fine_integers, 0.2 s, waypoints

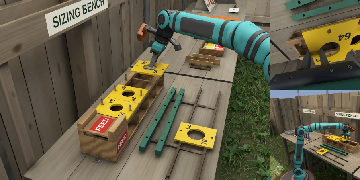R 788 -115 190, 29 13 -95, -41 91 0, 26. Camera -2 736 718, 64 -59 -50, -69 -73 -2
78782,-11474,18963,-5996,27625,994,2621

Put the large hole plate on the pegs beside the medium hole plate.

81615,-8125,18103,-6004,27565,1045,4
